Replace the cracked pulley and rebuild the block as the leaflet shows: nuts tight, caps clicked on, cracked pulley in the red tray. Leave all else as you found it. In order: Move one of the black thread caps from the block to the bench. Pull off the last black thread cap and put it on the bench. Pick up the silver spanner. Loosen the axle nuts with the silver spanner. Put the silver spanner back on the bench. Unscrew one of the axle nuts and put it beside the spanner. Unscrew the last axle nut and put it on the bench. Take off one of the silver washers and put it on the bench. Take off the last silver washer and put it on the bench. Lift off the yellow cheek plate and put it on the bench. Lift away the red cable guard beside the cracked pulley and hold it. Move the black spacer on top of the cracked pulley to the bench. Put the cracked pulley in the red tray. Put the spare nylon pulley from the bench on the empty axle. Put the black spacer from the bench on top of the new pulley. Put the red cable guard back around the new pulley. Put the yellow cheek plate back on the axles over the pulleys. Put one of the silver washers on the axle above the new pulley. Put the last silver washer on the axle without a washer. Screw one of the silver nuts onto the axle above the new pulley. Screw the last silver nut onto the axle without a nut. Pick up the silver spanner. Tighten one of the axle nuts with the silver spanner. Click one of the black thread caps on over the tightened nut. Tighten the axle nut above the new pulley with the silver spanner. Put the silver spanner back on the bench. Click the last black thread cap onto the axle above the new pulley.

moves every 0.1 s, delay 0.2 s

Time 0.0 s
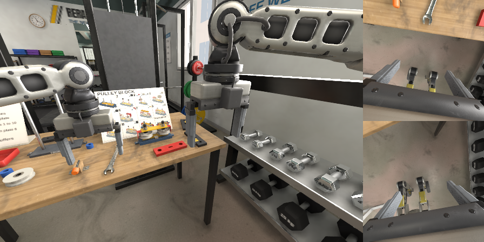C523 R519540318500600500594500535110e587497299 L441559328500600500594500535110e403514267 E479522

hold
E510499
E534496
E568493
E600489
E621487
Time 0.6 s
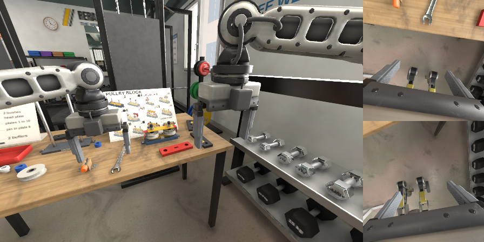C522 R526540316500600500596500528110e592497292 L449559332500600500596500528110e407514274 E483522

E626486
E613487
E585490
E550495
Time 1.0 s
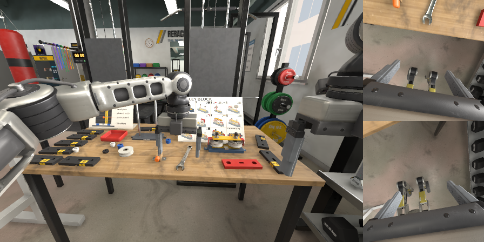C519 R565541292500600500598500478110e611498238 L505561343500600500598500478110e440516313 E512519

hold
hold
hold
hold
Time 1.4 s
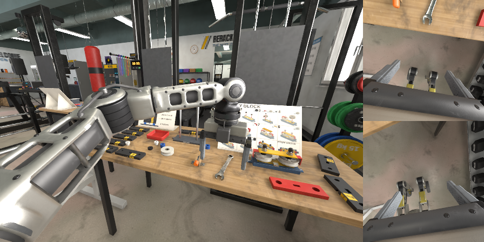C518 R578542276500600500590500456110e611498212 L531561339500600500590500456110e461516324 E525517

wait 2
B502500502
B511500512
B526501529
B540502546
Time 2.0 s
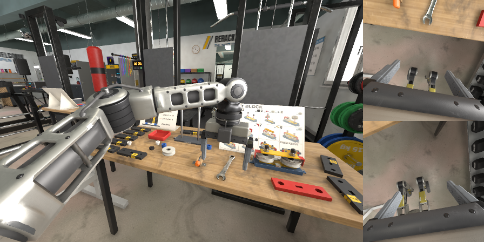C518 R578541275500600500590500456110e611499211 L532561339500600500590500456110e462516324 E526517

R500501503 L499502502 B551502557
B556503562
L499500501 B555503561
B548503555
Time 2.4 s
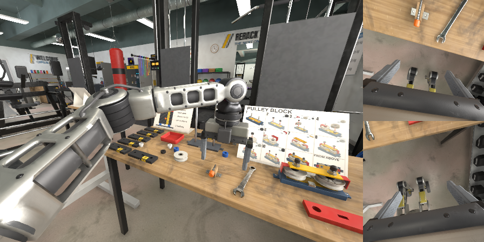C518 R578542275500600500590500456110e610498212 L531561339500600500590500456110e461516324 E526517

L500499499 B537502543
B523501527
B509500508
R500499497 L501499498 B505500492
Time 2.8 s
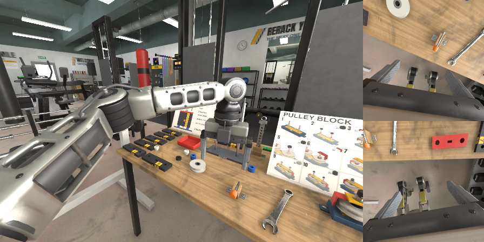C518 R578542275500600500590500456110e611498212 L531561339500600499590500456110e461516324 E526517

B511500478
B520499466
L501501501 B529498454
L502500500 B536498444
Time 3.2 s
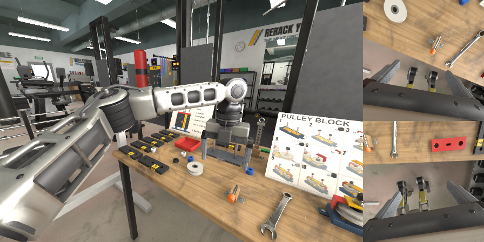C518 R578541275500600500590500456110e611499212 L532561339500600500590500456110e460516323 E526517

R501501500 B541498436
B544498430
B546497426
B546497425
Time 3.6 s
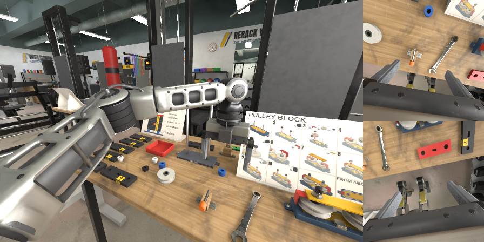C518 R578542275500600500590500456110e610499212 L532561339500600500590500456110e458516321 E526517

B546496426
L500500499 B544497429
B540497434
B535498442
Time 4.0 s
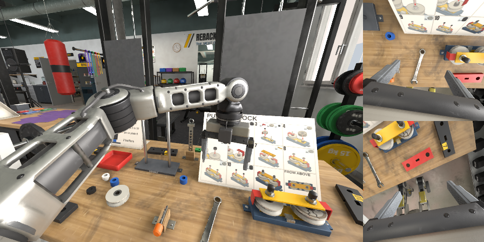C518 R578542275500600500590500456110e610499212 L532561339500600500590500456110e458516321 E526517

B530499452
B523499463
B515499475
L499499500 B507500487
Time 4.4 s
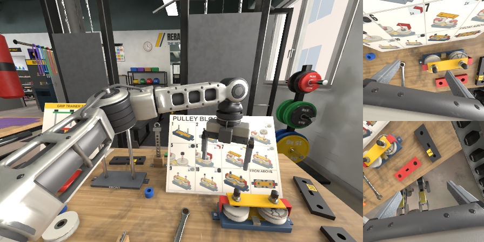C518 R578542275500600500590500456110e610499212 L532561338500600500590500456110e460516322 E526517

R499499500 L498499500
hold
hold
hold
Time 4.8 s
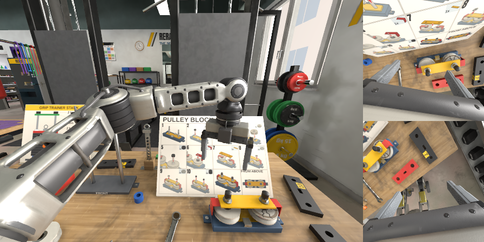C518 R578541275500600500590500456110e611499212 L532561339500600500590500456110e462516324 E526517

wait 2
E487508
E461527
E431549
E412563
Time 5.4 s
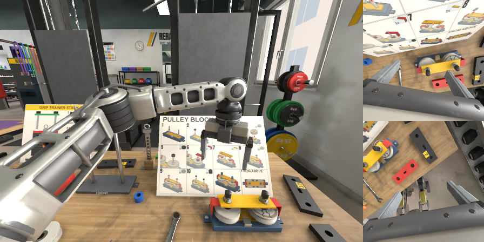C518 R578541276500600500590500457110e611498213 L531561339500600500590500457110e461516324 E525518

E414561
E437544
hold
hold
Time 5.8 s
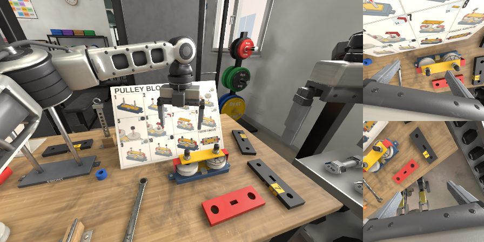C531 R558536299500600500599500488110e610493250 L494556344500600500599500488110e432511308 E507531

hold
hold
hold
hold
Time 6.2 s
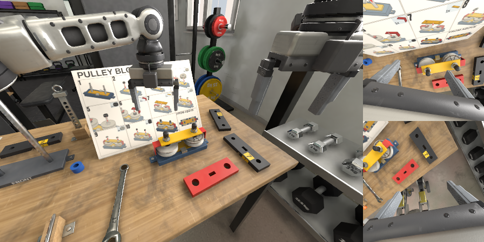C536 R549535307500600500600500500110e607492264 L480554343500600500600500500110e423509300 E500536

R492500507500500500460 L497500499500511500500
R483500516500500500460 L494500497500523500500
R472500525500499500460 L491500496500535500500
R466500530500499500460 L489500495500545500500
R462501533500499500462e460491528 L488500495500549500500e488503497
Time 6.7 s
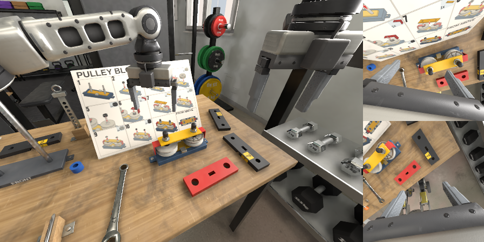C536 R545535311500600500600500500070e600489270 L478554342500600500597500477110e421511299 E500536

R461503535e458494527 L488501495500550500500e488502496
R462507535e458500527 L488500494500551500500e488504497
R463513533501499500500e460506526 L488500494500551501500e488506497
R466522530e463511524 L488500495500551501500e489506497
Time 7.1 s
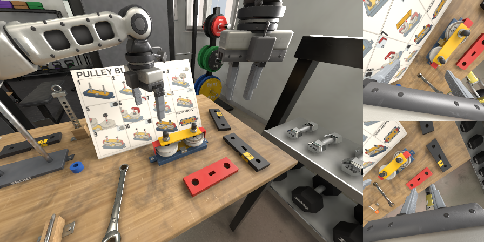C536 R528535326500600499600500501032e582487283 L473554340500600500556500417110e415513298 E500536

R470530527e468515522 L488500495500551500500e489506496
R477538522500499501500e477518519 L488500495500550500500e488505496
R483543516 L488500494500550500500e489505496
R491540509501499500500 L488500494500551500500e489506496
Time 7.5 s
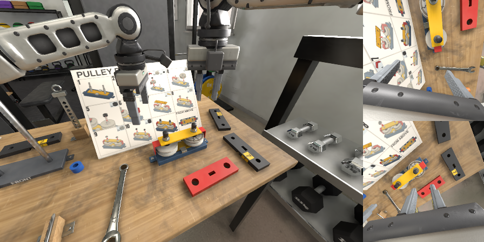C536 R515544337501600500600499502032e570491291 L468554338500600500492500400110e411515297 E500536

R496533504 L488500494500551500500e490506496
R498523502 L489500494500551500500e490505495
R500516501 L488500494500551501500e490502494
R500508500 L488500494500551501500e489497492
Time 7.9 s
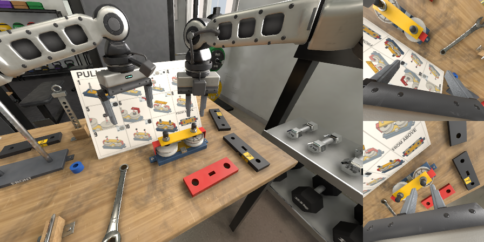C536 R510561342500600500600500504032e566498296 L463554336501600500425501434110e406517295 E500536

L488499494500549500500e489498492
L489500495500546500500e491501494
L490500496500541500500e493504496
L493500497500531500500e495503497
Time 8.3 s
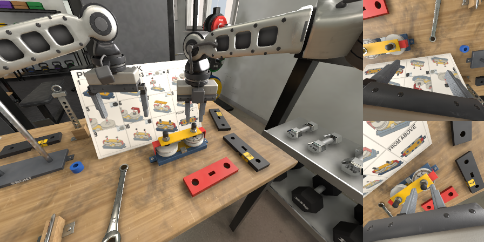C536 R510565342500600500600500504032e566500297 L457554333500600500401500512110e400518291 E500536

L495500498500521500500
L498500499500511500500
hold
hold
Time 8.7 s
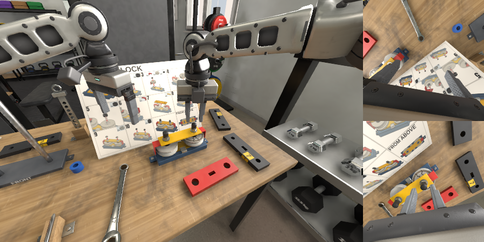C536 R510565342500600500600500504032e566500297 L454554332500600500414500552110e399519290 E500536

R500507500
R501514500
R501515500
R500512500
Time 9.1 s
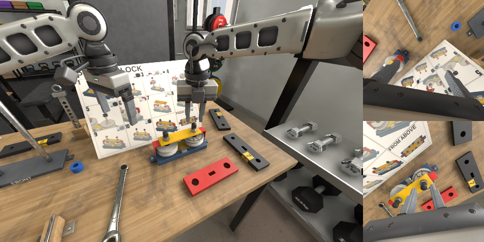C536 R510566342500600500600500504032e566500298 L454554332500600500415500553110e399519290 E500536

R500507499
R500503499
hold
R500500500500500500468
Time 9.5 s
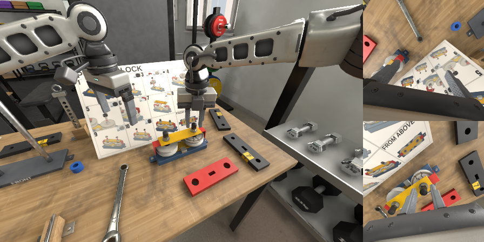C536 R510571342500600500600500504032e566503298 L454554332500600500415500552110e399519290 E500536

hold
hold
hold
hold
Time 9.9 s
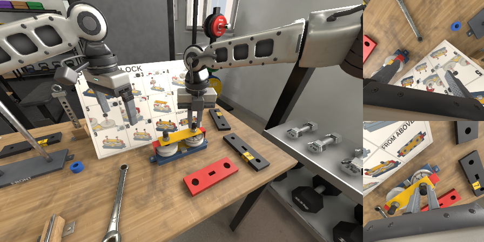C536 R510571342500600500600500504017e566503298 L454554332500600500415500552110e399519290 E500536

hold
R500493500
R499486498
R492479488500499500500
R484480476500497500500
R478487465500497500500
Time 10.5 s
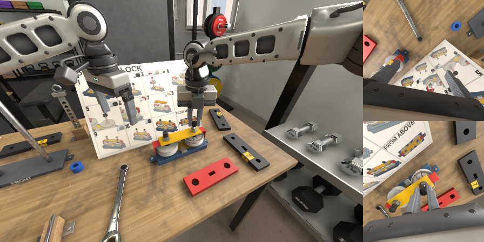C536 R510567341500600500600500504017e566500297 L454554332500600500415500552110e399519290 E500536

R474495459500497500500e492485492
R473500457500497500500e488486493
R473503457499497500500e487489495
R473507458499496501500e484492497
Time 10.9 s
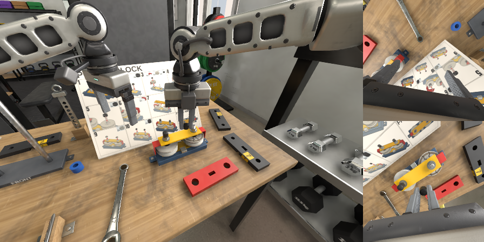C536 R500563326500600501600499509017e563494294 L454554332500600500415500552110e399519290 E500536

R474512459500496500500
R476521462500497500500
R479530468499497501500
R486538477499497501500
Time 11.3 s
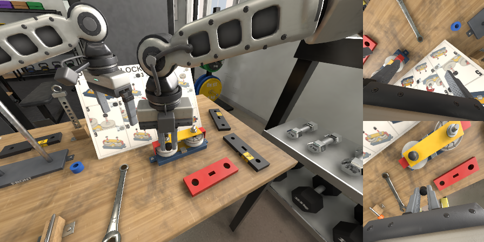C536 R488567307501600501599499514017e554492293 L454554332500600500415500552110e399519290 E500536

R492543486500497500500e481514507
R496542494e484514506
R499536499e488514506
R500526500
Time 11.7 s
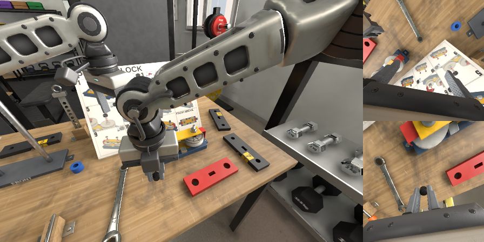C536 R483582299500600500598500518017e548496295 L454554332500600500415500552110e399519290 E500536

R500517500
R500509501
R500503500500500500515
hold
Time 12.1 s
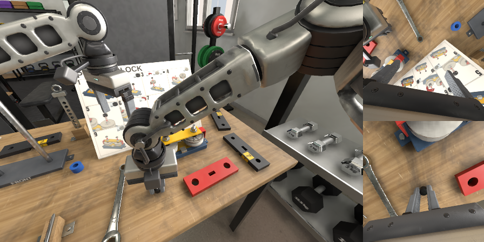C536 R483594299500600500598500518017e544501298 L454554332500600500415500552110e399519290 E500536

hold
hold
L500500500500498500460
L503500500500490500460
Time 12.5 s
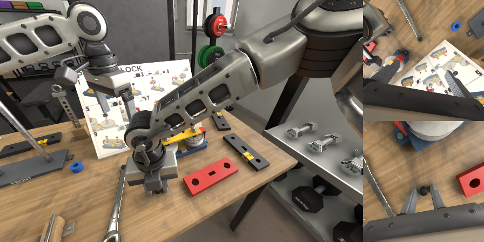C536 R483595298500600500598500518032e543501298 L454554332500600500415500552110e399519290 E500536

R500498501 L507500500499481500460
R500492501 L512500500499469500460
R500485500 L515500500500460500500e509493505
R500476500 L516500500501455500500e509491504
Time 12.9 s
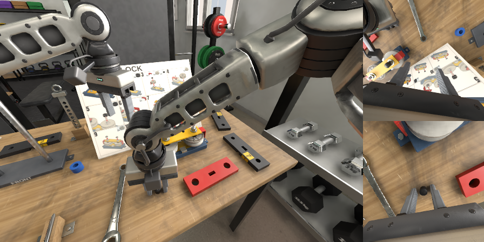C536 R483594299500600500598500518032e544501298 L456554332500600499406500534049e400518290 E500536

R502469501 L516500499500453500500e511492505
R509462505 L516500500500453500500e511494505
R518459510 L516500500500453500500e512492505
R529467516 L517500500500453500500
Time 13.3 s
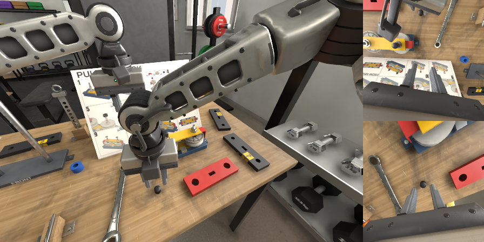C536 R483582299500600500598500518032e547497296 L463554331500600500406500467032e404515293 E500536

R537477521 L517500500500453500500
R542485524e541498494 L516501500500453500500
R544491525500500500500e540501493 L516501500500453500500
R545495525e538505493 L517502500500453500500
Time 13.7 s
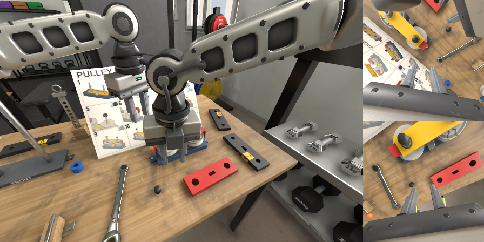C536 R497569307500600500598500518032e562492293 L471554331500600500450500413032e409513295 E500536

R545498525e536507493 L516503500500453500500
R545499525e533509492 L516504500500453499500
R545500526e531510491 L516504500500453499500
R546500526e528510491 L515506500500453500500
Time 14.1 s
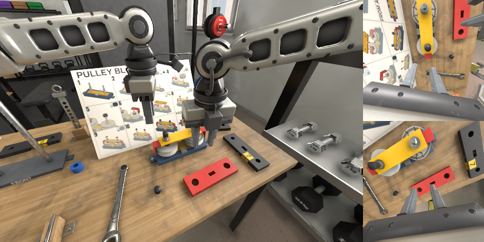C536 R517567317500600500598500518032e579494290 L478556331500600500518500402032e415510296 E500536

R545500525e525510492 L513508500500453500500
R540501523e520509493 L512511500500453500500
R534501520 L510512500500454500500
R526500515 L507512500500458500500e506497500
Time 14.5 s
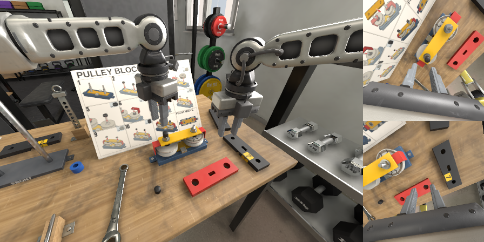C536 R536567328499600500598501518032e592498286 L484559331500600500578500438032e420508298 E500536

R517500510 L504512500500464500500e504497500
R509500505 L502509500500473500500
L500506500500482500500
L500504500500490500500
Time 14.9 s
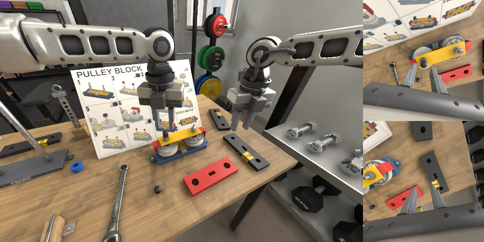C536 R546567334500600500598500518032e597501284 L487564331500600500600500492032e423506298 E500536

L500501500
hold
hold
hold
L500507500
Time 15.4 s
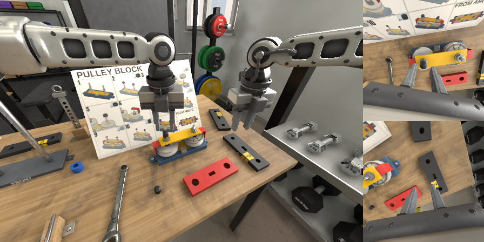C536 R547568334500600500598500518032e597501284 L487565331500600500600500504032e423507298 E500536

L500514500
L499516500
L500512500501501499500
L500507500
